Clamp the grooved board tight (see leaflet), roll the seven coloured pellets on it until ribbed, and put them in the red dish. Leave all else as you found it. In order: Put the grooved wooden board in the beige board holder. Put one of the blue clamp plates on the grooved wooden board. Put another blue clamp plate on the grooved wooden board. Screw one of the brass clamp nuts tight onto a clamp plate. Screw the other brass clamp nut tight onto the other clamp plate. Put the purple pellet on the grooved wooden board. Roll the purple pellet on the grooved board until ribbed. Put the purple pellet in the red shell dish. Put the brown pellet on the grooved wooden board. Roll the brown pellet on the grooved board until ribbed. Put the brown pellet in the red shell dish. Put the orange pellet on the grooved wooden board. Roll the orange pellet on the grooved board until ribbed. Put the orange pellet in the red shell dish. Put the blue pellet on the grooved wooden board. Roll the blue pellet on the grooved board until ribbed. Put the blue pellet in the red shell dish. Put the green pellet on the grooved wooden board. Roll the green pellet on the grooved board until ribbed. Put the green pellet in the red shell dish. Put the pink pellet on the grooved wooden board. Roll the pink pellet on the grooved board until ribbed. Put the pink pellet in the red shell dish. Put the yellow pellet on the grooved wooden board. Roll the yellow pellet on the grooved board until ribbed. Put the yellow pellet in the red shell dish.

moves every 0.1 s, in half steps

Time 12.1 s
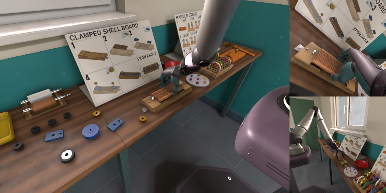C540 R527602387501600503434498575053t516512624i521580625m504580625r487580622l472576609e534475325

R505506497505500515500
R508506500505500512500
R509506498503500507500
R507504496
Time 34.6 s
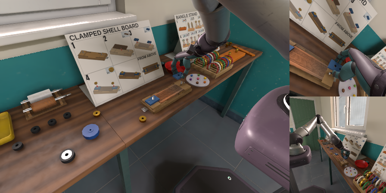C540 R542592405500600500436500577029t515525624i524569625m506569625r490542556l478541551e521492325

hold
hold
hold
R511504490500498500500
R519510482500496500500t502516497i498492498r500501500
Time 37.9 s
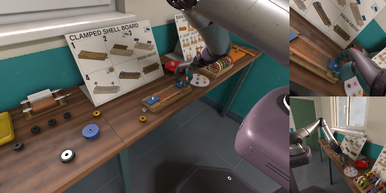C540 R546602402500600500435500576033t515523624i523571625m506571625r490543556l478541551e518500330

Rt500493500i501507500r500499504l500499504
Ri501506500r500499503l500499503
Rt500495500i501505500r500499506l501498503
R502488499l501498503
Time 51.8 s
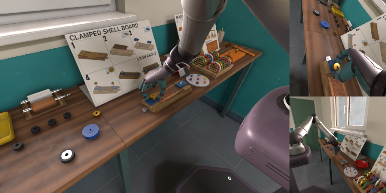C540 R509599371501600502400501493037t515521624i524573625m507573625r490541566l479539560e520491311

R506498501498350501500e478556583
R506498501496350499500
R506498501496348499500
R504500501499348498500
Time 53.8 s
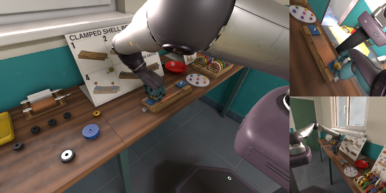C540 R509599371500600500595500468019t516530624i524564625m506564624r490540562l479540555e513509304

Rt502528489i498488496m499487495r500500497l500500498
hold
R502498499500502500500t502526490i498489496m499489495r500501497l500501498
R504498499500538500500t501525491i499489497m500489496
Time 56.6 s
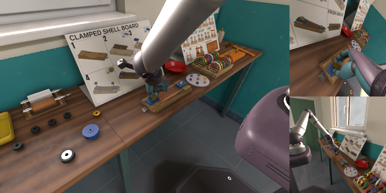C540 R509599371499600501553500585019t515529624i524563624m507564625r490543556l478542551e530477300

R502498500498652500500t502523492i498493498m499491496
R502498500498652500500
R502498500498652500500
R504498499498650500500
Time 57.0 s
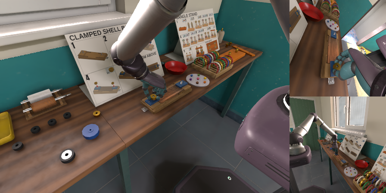C540 R509599371500600501599500515019t515530624i523563625m506564625r490543556l478542551e523486311

R504498499498650501500
R504498499498650501500
R502498499498650501500
R502498500498618501500
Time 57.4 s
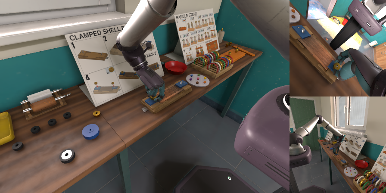C540 R510599372500600502577501436019t515530624i523563625m506564625r490543556l478542551e521492325

R502498500498570501500
hold
Rt501519494i499494498m500491497
Rt501516495i500495498m500492497
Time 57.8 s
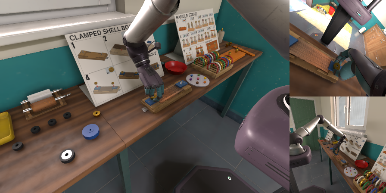C540 R510599372500600501562500422019t515530624i523564625m506565625r490543556l478542551e522493330

R500498498t501519494i499493498m500491497
R500498498500500500500t501513496i499495499m500494498
Rt500503499i499499500m500498499
Rt500498500i500501500m500501500
Rt500497500i500503500m500503500
Rt500493500i500507500m500507500r500499501l500500501
Rt500492500i500509500m500507500r500498503l500499504
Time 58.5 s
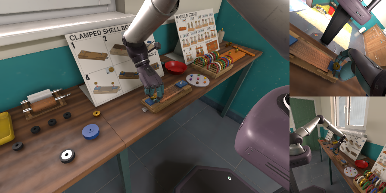C540 R509599371500600501562500422030t515524624i523569625m506570625r490543557l478542551e522493330

Rt500494500i500506500l501497504
R504498501t500498500i500502500r500498506l500499504
R504498501500486500500r500499505
R504498499500444500500l500500502
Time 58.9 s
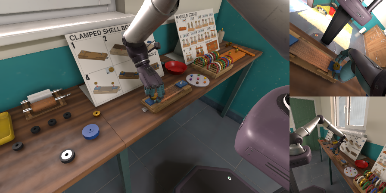C540 R510599372500600501565500424037t515520624i523573625m506573625r490540563l478540556e522493330

R502498499500398500500r500500502
R500498498500366500500r500500502l501500502
R500498498500354498500r500500502
R500498498500350498500r500500502l500500502
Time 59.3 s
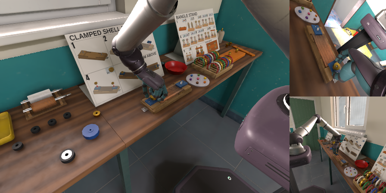C540 R510599371500600500599500485037t515521624i523573625m506573625r490540565l479540558e521491320

R502496499500348498500
R502496500500348498500
R502496500502348499500
R502498499502348500500l501500501
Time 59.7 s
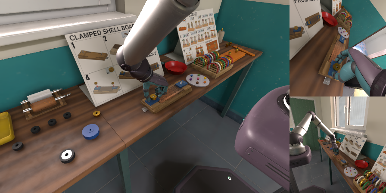C540 R510599372500600500576500565037t515521624i523573625m506573625r490540566l478540559e525483306

R502498499502348500500e547450441
R503498497500348500500
R501498496500348500500
R503500495500350500500
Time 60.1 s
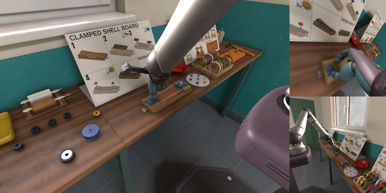C540 R509599372500600500500500600037t515521624i523573625m506573625r490540566l479540560e532476297

R504500493500352500500e477544451
R506500493500352500500e459558484
R505496497500352500500e451556534
R504496501500350502500
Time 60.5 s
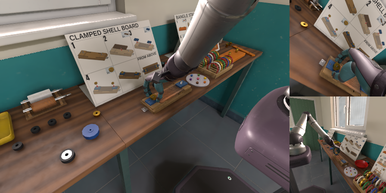C540 R509599371501600501425501566037t515521624i523573625m506573625r490540566l479540560e527483293

R504496501500350502500e454546608
R504498501498350501500
R506498501498348501500e470548616
R506498501498348501500
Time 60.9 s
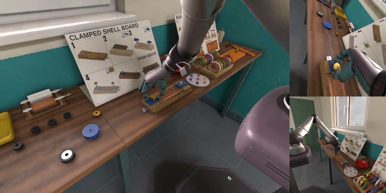C540 R509599371501600502401501487037t515521624i523573625m506573625r490540566l479540560e521490310

R506498501498348501500e479554588
R506496501498350501500
R506498501496350499500
R505498503496350499500e482554531
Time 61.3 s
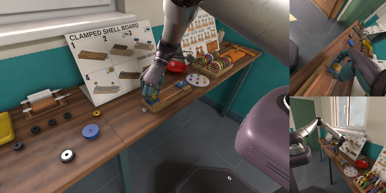C540 R510599371500600501445501416037t515521624i523573625m506573625r490540566l479540560e517498322

R503498503499348498500
R501498502499348498500
R502498500499350498500
R502498500499350498500
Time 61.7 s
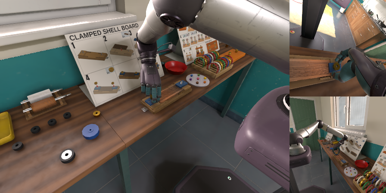C540 R510599371500600501527501404037t515521624i523573625m506573625r490540566l479540560e514506322

R502498500498350500500e484530430
R500498500500350500500
R500498500500360498500t500506500i500494500m500493500e491522397
R500498500500400498500t500511500i500490500m500489500
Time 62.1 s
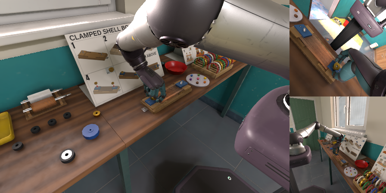C540 R510599371499600500589501455031t515523624i523570625m506570625r490540566l479540560e513509309

Rt500508500i501493500m500493500
R502498500t501508499i500498500m500497499r500500499l500500499
Rt502517495i499494498m500493497r500500497l500500497
Rt503527489i498488496m499487494
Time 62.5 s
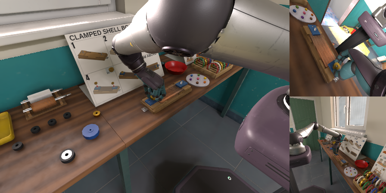C540 R509599371500600500595500468020t515530624i524565625m506565625r490540564l479540558e513510304

Rt503527489i498487496m499486494r500500497
Rt503528488i498485495m499484493r500500497l501500498
Rt503528489l501501498
Rr500500497l501501498
Rt502527489i498487496m501487495r500500497l500500498
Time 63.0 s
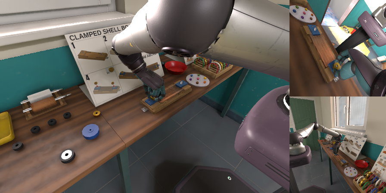C540 R509599371500600500595500468018t515531624i524564625m505564624r490540561l479540555e513510304

Rt502526490i498488496m501488495l500500498
Rt502524491i498489497m501489496r500501497l500500498
R504498501500530500500t502522492i498490497l500501498
R504498501500576500500m500489496
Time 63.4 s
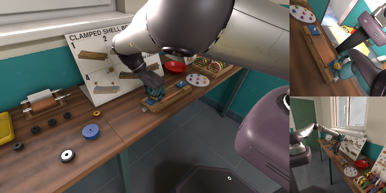C540 R509599371500600500594500466018t515531624i524564625m506564625r491541557l479541552e513510304

R504500501500618502500t501521493i498490497m500490496r499501499l500501499
R504500501500642502500t501520493i498491497l500501499
R504498501500650502500t502519493r499501499
R502498500500652502500t503519494i498492498m500491496r500502499e512482562
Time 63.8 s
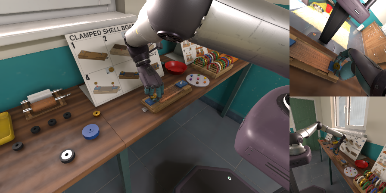C540 R510599371500600501549501413019t513530624i524563625m506564625r490542556l478542551e513509317

R502498500500652502500
R502498500500652502500t504521493i498491497m499490496
R502498500500652502500
R502498499500652502500
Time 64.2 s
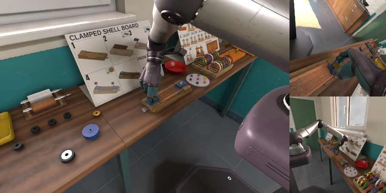C540 R510599371501600501465501406019t514530624i524564625m505564625r490543556l478542551e515504323

R502498499500650502500e516450469
R502498499500650502500t503522492i498490497m501489496
R502498499500650502500e515454428
R502498499501650502500t503523492
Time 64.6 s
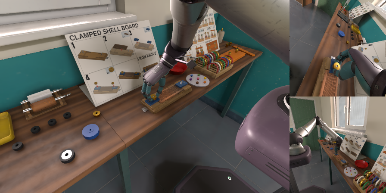C540 R510599371500600500406500465019t515530624i524564625m506564625r490543556l478542551e518495316

R502498499502650500500e524458389
R502498499502650500500
R502498499500650500500e538462373
R502498499502650500500t502522492m499490496
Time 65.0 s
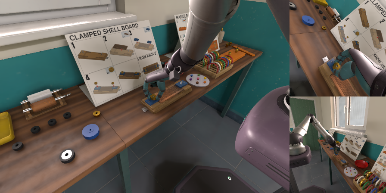C540 R510599371500600500412500548019t515530624i524564625m507564625r490543556l478542551e523488298

R502498499502648500500
R500498500502646500500
R500498500502646500500
R500498502502648499500
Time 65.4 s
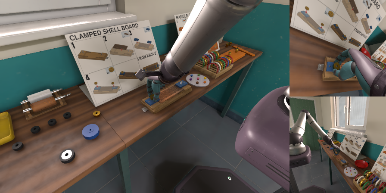C540 R510599371499600500477500597019t515530624i523563625m506563625r490543556l478542551e531478293

R502498500500648498500
R502498500499650498500e474520560
R502498500498650500500
R502498500498650500500
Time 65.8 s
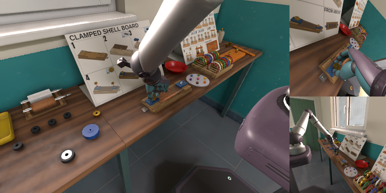C540 R510599371499600501559500581019t515529624i523563625m506563625r490543556l478542551e529479301

R502498500498650500500
R502498500498648500500t503521493i499492498m500492497
R502498500498650500500
R501498502498650500500
